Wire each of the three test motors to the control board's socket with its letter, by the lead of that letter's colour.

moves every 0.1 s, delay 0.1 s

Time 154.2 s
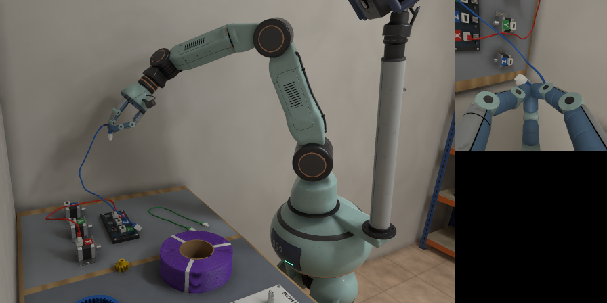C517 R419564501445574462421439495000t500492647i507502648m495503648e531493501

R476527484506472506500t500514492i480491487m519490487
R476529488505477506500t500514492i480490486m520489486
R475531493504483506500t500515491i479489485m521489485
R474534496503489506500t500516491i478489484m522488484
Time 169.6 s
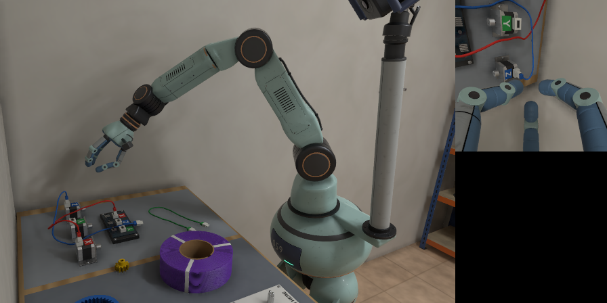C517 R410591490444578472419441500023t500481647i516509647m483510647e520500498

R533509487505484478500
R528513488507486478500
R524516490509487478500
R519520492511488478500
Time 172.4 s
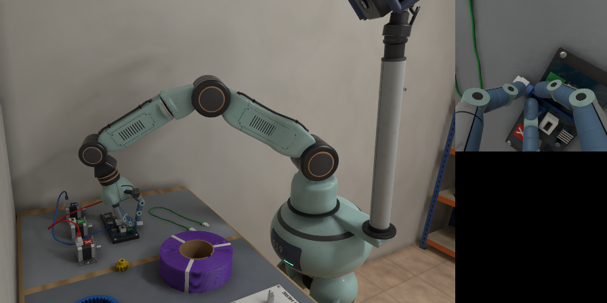C517 R438632484535592518418539458013t500485646i512506646m488507646e492533485

R500502500m497502502
R500503500
Ri503503501
Ri503503502m497503502
Ri503504502m496503502
Ri503504502m496504502
Rt500504500i497500501m503499501
Ri497499501
R500504500t500504500i496499500m504499500
Rt500504500i496498500m505498500
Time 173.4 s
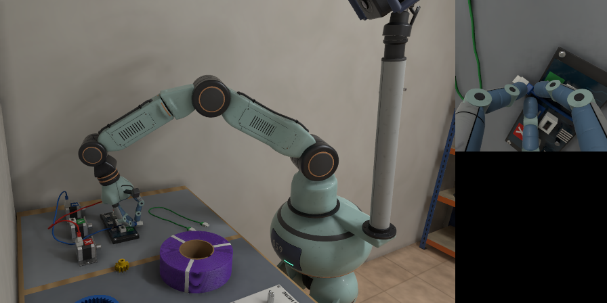C517 R438632484534592518418539458011t500486646i512506646m489506646e492533484

R501503501t500504500i496499500m504499500
Rt500504501m504499501
Rt500505500i496499501m504499501
Rt500506499m504499500
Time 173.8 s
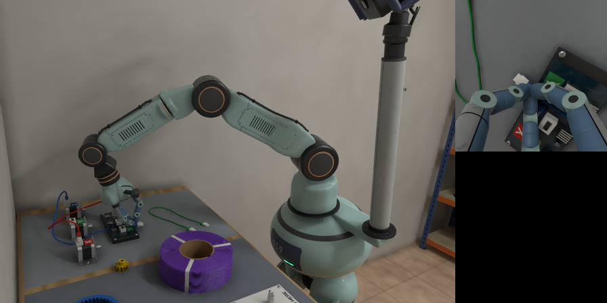C517 R438633484534592518418539458000t500490647i507503646m493503646e492533485

Rt500507499i495499500m505498500
Rt500507499i494498499m506498499
Rt500508499i494498499
Rt500510495i489495495m511495494
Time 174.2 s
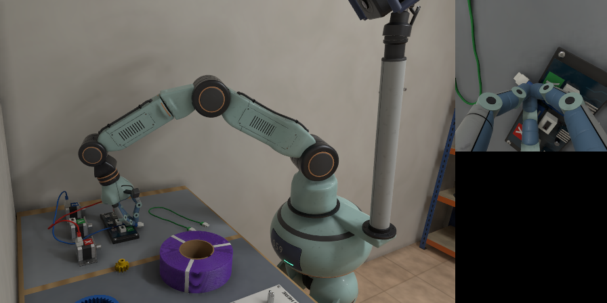C517 R438632484534592518418539458000t500492648i506503647m495502648e492533485

R501505501t500511494i488494494m512495493
R501506501t500511494m513494493
Rt500512494i487493493m514494492
R501506501t500513493i485493492m515493491
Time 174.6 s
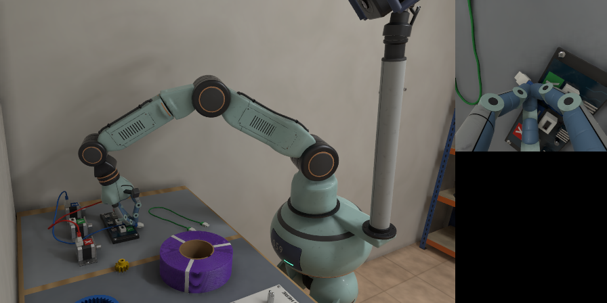C517 R437632484534592518418539458000t500493649i506502648m495501648e492533485

Rt500514492i484492491m516493490
Rt500515492i483492490m517492489
Rt500516491i482491489m518491488
Rt500517491m519491487
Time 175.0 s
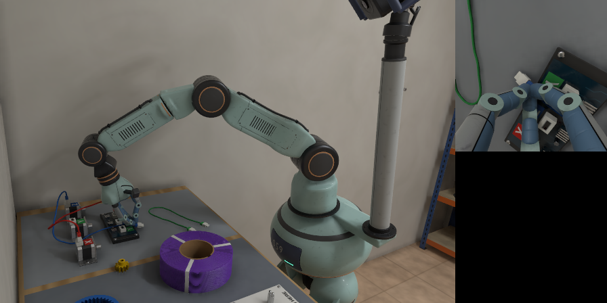C517 R437632484534592518418539458000t500493649i506502648m495501649e492533484

R501504502t500518490i480490487m521490486
R501501502t500519490i479489487
R501497501t500519489i478489485m522489484
R501493501t500520488i477488484m523488483
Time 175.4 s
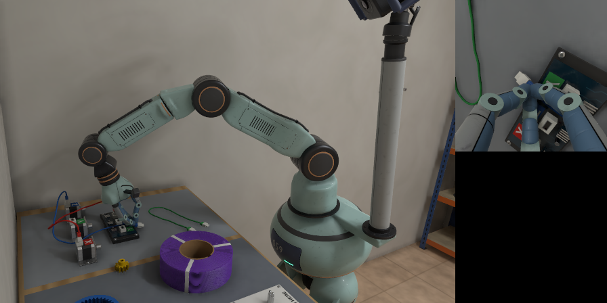C517 R438632484534592518418539458000t500494648i506503648m495501648e492533485

R500489500t500520488i476486483m524487482
R500487500t500521488i475486482m525487481
R500485500t500522487i474485481m527486480
R500485500t500502498i498499498m502500498
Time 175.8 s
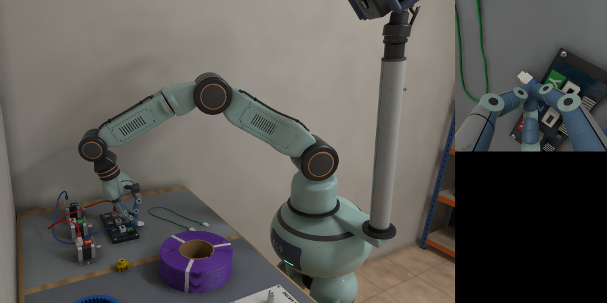C517 R438628484535592518418539458000t500494648i505503648m495502649e493531485

R500489500
hold
Rt500505497i495496497m506497496
R500500500t500507497i492495496m508495495
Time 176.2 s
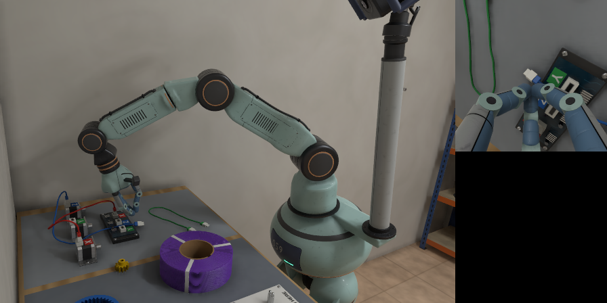C517 R438623484535592518418539458000t500493648i507504648m493504649e494529485

Rt500505497i494496497m506497496
hold
Rt500505498m506497497
Rt500506497i494496496m507496496
Ri493496496
Ri494496497m507496497
Ri494496497
Rm507497496
Rt500505498i494497497m506497497
hold
Rm506497497
Rt500504498i495497497m506497497
Rm505498497
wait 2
Rt500505497i494496496m506497496
hold
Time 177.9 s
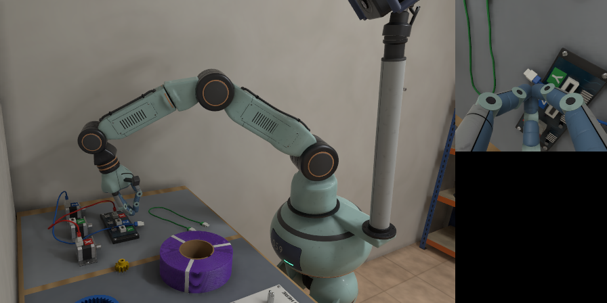C517 R438623484535592518418539458000t500493648i506504648m493504648e494529485

Rm507497496
hold
R502502501t500502498i496498497m504498497
R505505502t500493499i505503499m496503499
R507507504t500484499i513507499m487508499
R507508504500499500500t500483500i515509500m486509500
R507509503
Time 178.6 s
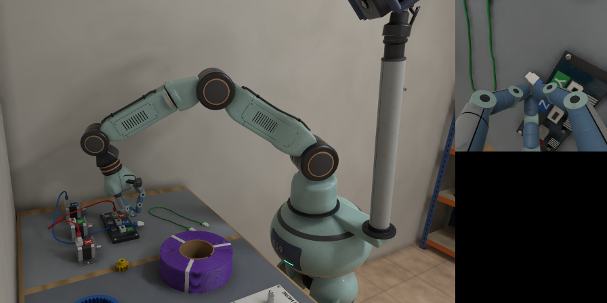C517 R440625485535592518418539458008t500487646i509506646m490506646e495528485

R506509503i506504500
R506510503i502501500
R505510502500499500500m499500500
R505510502t500501500i500499500
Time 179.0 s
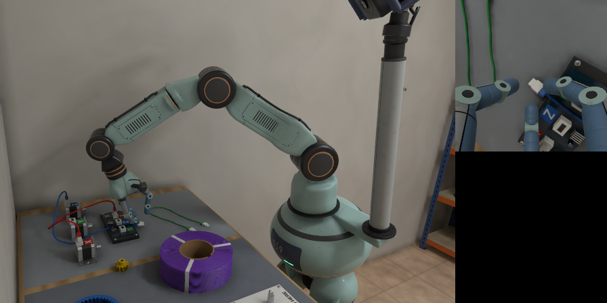C517 R442629486534592518418539458033t500475647i521513646m479513647e495527485

R503510502
R503510502
R502508501
R501505500
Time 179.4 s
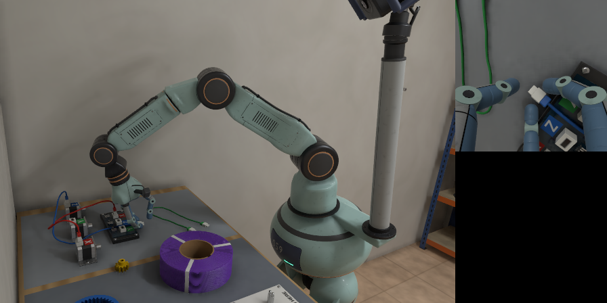C517 R444634487534592518419539457033t500476647i521512646m479513647e495528485

hold
hold
Rt500501500m502499499
Rt500505500i491495500m505497499
Rm505497500
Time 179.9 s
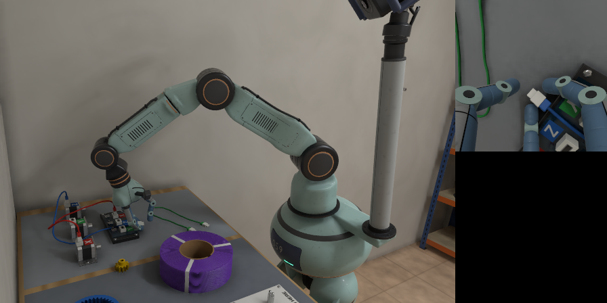C517 R444635487534592518419539457032t500477647i521512646m479512647e495528485

Rt500505500i496498500
Rt500505500i496498500m504498500
Rt500505500i499500500m500499500
Rt500502499i495497498m504498498
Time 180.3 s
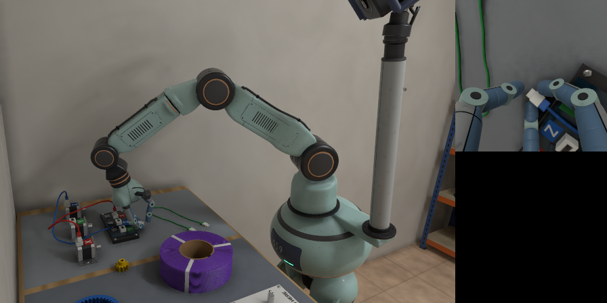C517 R444635487534592518419539457019t500483647i515508647m484510647e495528485

Rt500503497i491495495m508496496
Rt500505496i488493493m511494494
Rt500506497i490494495m511494495
Ri492496496
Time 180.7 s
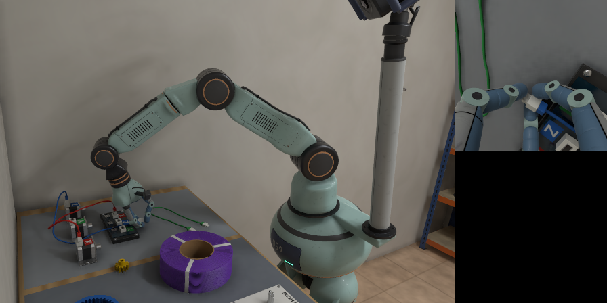C517 R444635487534592518419539457010t500486644i510505644m487507645e495528485

Ri492498497
hold
hold
hold
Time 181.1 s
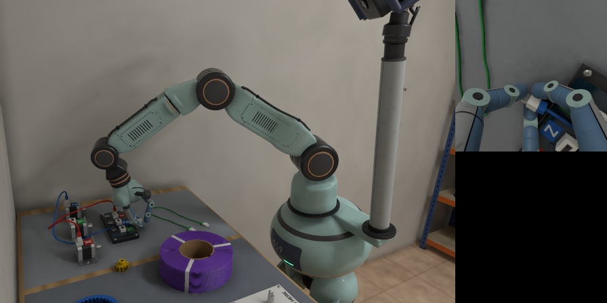C517 R444635487534592518419539457009t500487644i509504645m488506645e495528485

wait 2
R502500501
R504499502i492498496
R506499504
R509500505
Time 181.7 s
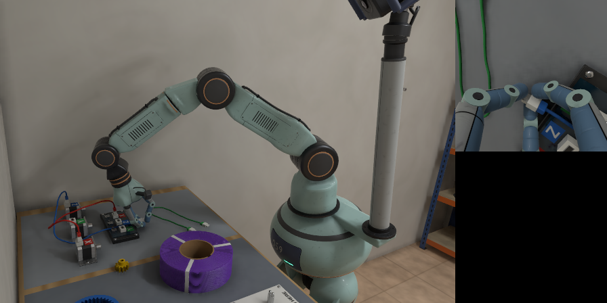C517 R445635487534592518419539457009t500487644i509504645m488506645e495528486

R511501506
R512501507m508497496
R512502507
R511502506
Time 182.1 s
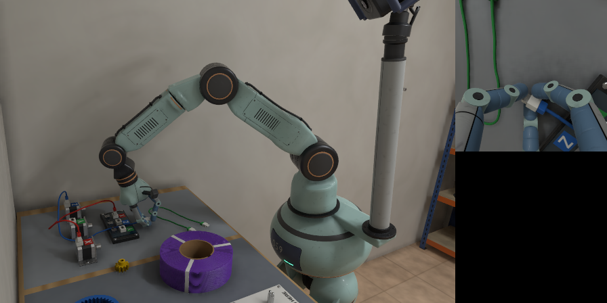C517 R449635490534592518419539457009t500487644i509504645m488506645e497524486

R507502504
R504501502
R502501501
hold
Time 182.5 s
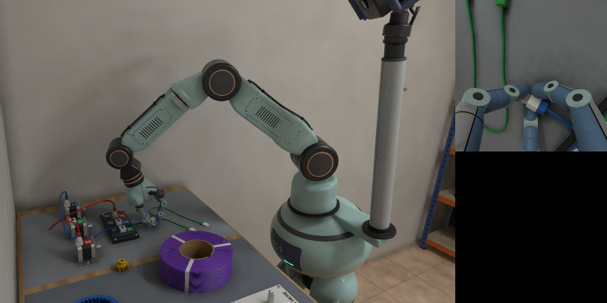C517 R453636492534592518419539457008t500487644i509504645m488507645e498522487

Ri491498495
hold
Ri492498496
Rt500502499i496499498m504498498
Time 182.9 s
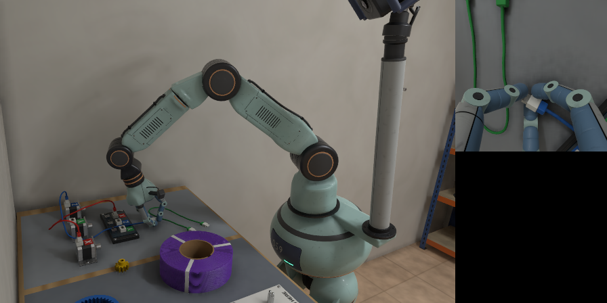C517 R453636492534592518419539457008t500487644i509504644m488507645e498522487

Rt500499500i501500500m500501500
Rt500497500i502501500m498501500
Rt500495500i504502500m496502500
Rt500493501i508505501m494503501
Ri508506501m494504501
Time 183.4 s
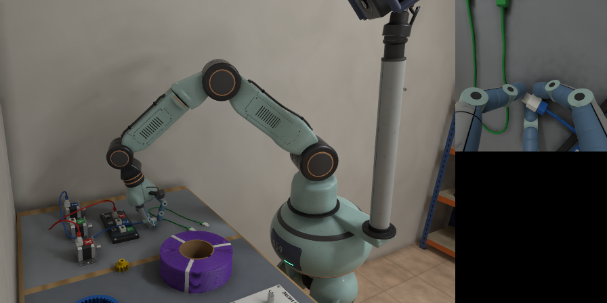C517 R453636492534592518419539457013t500485644i511505645m486508645e498522487

Rt500496502i506505502
Rm495504502
Rt500498501i503503502m495504502
Ri504504501m495504502
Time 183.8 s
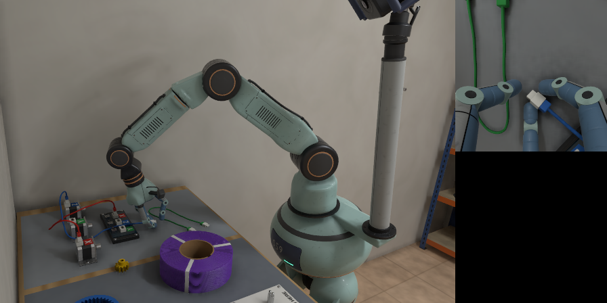C517 R453636492534592518419539457025t500479646i517509645m482510645e499522487

R498498499500500499500i504504502m495504502
R496493498i504504502m494505502
R494491497501500498500i502502501m497503501
R492491495502500497500i499499500m502499500
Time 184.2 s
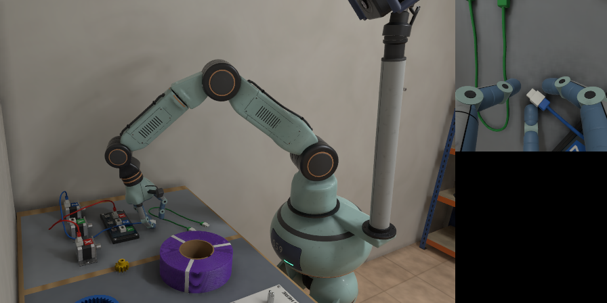C517 R452634492535592518419540457032t500477647i521512647m478513647e498522487

R490492494502500497500i499499499
R489493495501499497500m503497499
R490495495501500497500
R490496495501500498500
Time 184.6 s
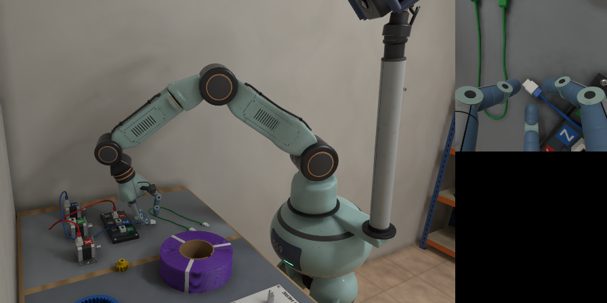C517 R448630490539590521421544457031t500477647i520512647m479512647e496526486

R491497495501500499500
R492498496501500499500
R495498497
hold
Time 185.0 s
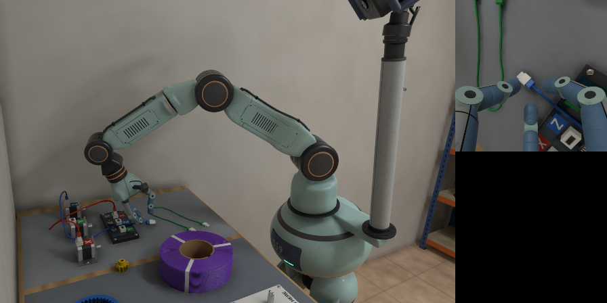C517 R444629488541588522422547458030t500477647i520512646m480511646e494530485

hold
R500501501t500501500i499499500
R501507502501499498500t500505500i496498500m504498500
R502514504502498496500
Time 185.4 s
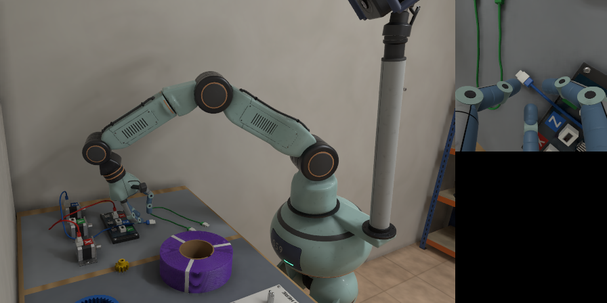C517 R444629487541588522422547458030t500477647i520512646m480511646e493531485

R503515503503498495500t500505500i496498500m504498500
R503513503503499496500t500504500i496497500m504498500
R502509502502499497500t500503499i497498499m503498499
R502506501t500511495i487492493m513493493
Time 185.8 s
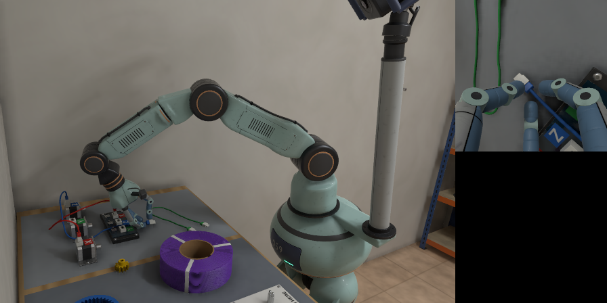C517 R445634489546585526426553458020t500483647i516509647m484509646e490536484

R501503500t500504498i496497498m504498498
Rt500508496i489494494m511494494
Rt500503499i496498498m504498498
Rt500501500i499500500m501499500
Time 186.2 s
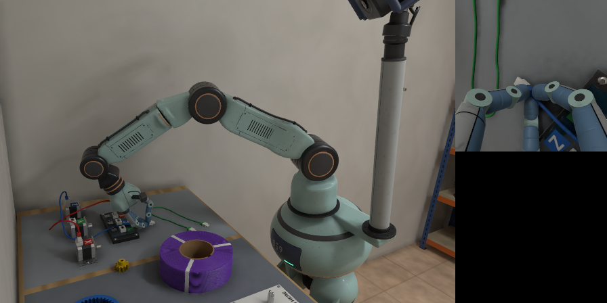C517 R446636489547584527427554458005t500489644i509505643m490506643e490538484

Ri499500500m501499500
Ri499500500m501500500
R500501500
R500502500t500499501i501501501m499501501
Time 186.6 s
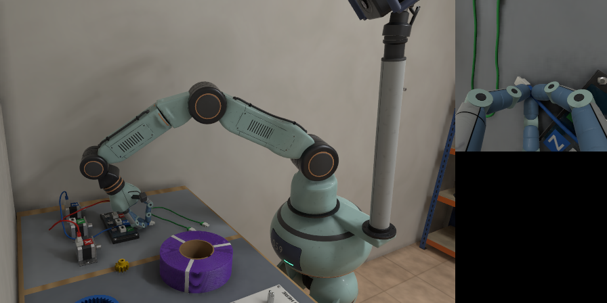C517 R446636489547584527427554458005t500490644i509505644m491505644e490538484

hold
hold
Rt500494502i505503503m496502503
Ri506503503m495503503
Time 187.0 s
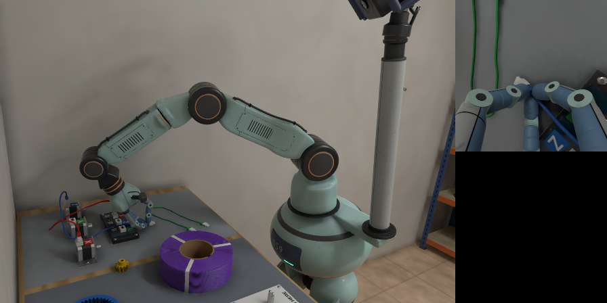C517 R446636489547584527427554458006t500489645i509505644m490506644e490538484

Rt500493503i507504504m494503504
Rt500498501
Rt500501500i507505504m493504504
Ri507505503
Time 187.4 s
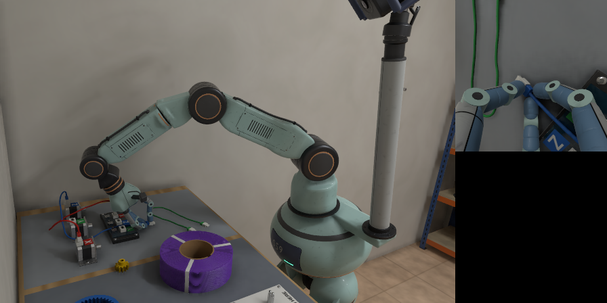C517 R446636489547584527427554458012t500482647i511506645m490506645e490538484

Ri508505503m492505503
Ri508506504m492505504
Rt500506500i500501503m500500503
R500504500i498500502m502499502
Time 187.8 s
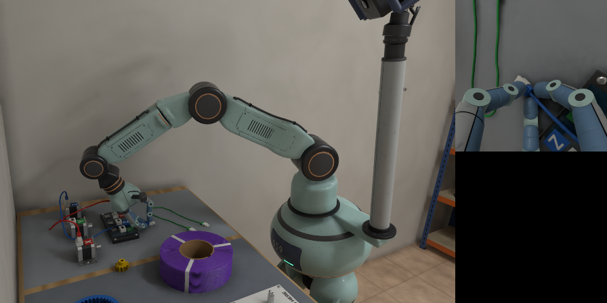C517 R446636489547584527427554458012t500484647i512506646m489506646e490538484

R501505500t500506500i497499501m503499501
R502507501t500502500i495499500m506498500
R502507501t500500499i495499500m501501500
R502507501t500502499i498502500m502501500
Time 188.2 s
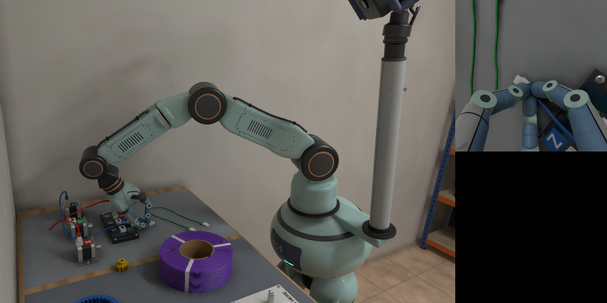C517 R445636489547584527427554458005t500489647i510503647m490503647e490538484

Rt500509497i492498496m508498496
Rt500509497
hold
hold
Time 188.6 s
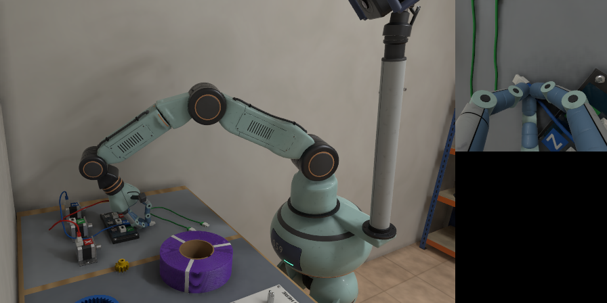C517 R445636489547584527427554458003t500489647i508502646m491502646e489538484

R502506501
R502503501
R502499501
R501495501
R501491500
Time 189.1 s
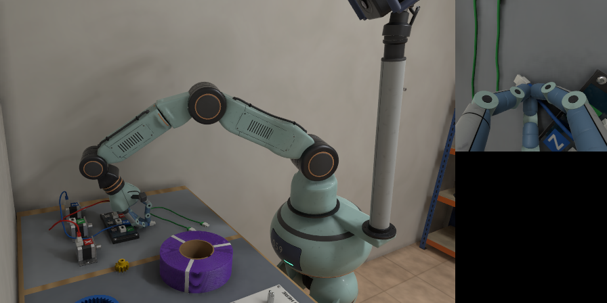C517 R446636489547584527427555458000t500492646i507503646m492503646e490538484

R501488500t500504498m508497496
R500485500i493497496
R500484500
R500486500
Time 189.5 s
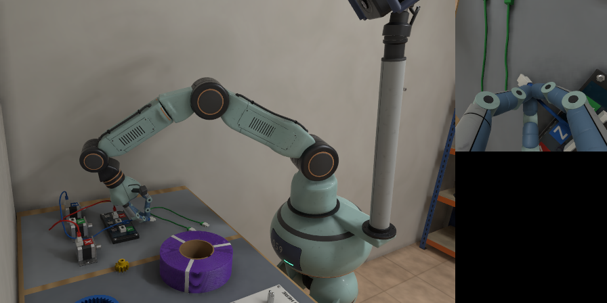C517 R446631489547584527427554458000t500494646i507503646m492503646e491535484

R500491500
hold
hold
R499500500
R498495500496499505500
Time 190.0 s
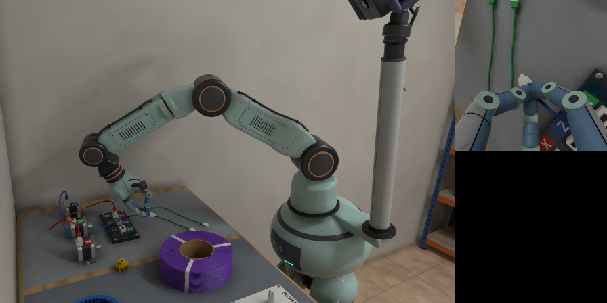C517 R446627489547584527427554458000t500494646i508503646m493503646e492533484

R497491500492498511500
R495488500489498516500
R493490500487497519500
R492491500485497520500
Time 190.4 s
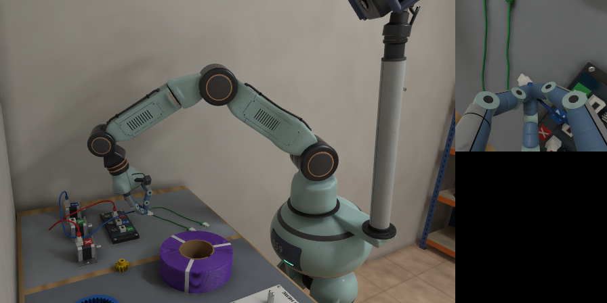C517 R444624489534592519422539452000t500494646i508503646m493503646e498523486

R492493500485497520500
R492494500485497521500
R493495500485496521500
R493495500485496520500
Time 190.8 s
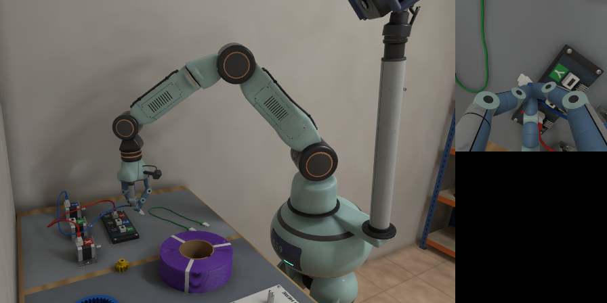C517 R440621488504600498418503443000t500494646i508503646m493503646e509509491

R493496499486497519500
R493497500488498517500
R493498500489498515500
R493499500490498514500
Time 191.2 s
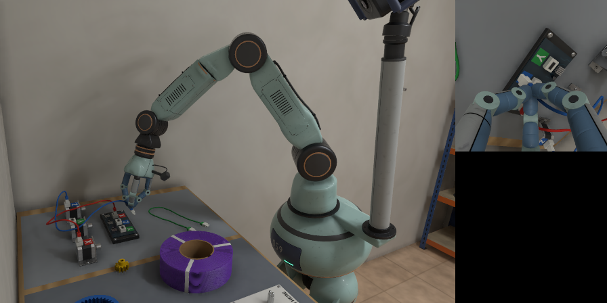C517 R436620487480596480423472442000t500494646i508503646m493503646e516503495

R493499499491498513500
R492499499491498512500
R492499499491498512500
R492501499493498511500
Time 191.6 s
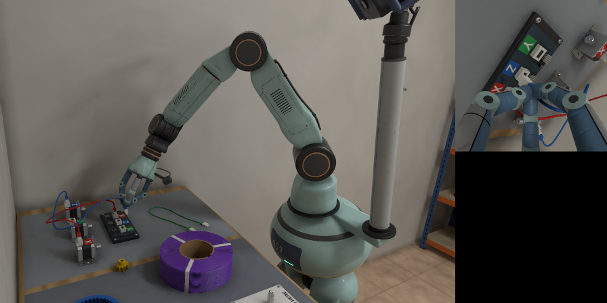C517 R433619487460585465434447447000t500494646i508503646m493503646e517502498

R494502499495499508500
R497502500497499504500
hold
R499500500
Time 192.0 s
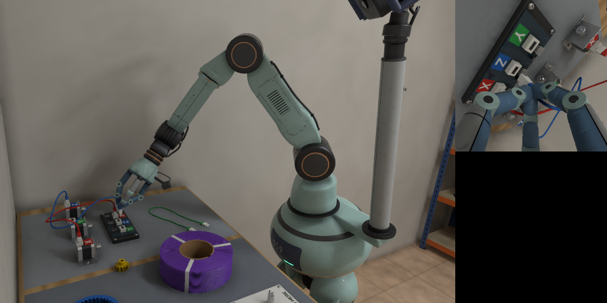C517 R430619486452577458441436450000t500494646i508503646m493503646e515504500

hold
R500501499500501501500
R500504498499505502500
R500507498499510502500
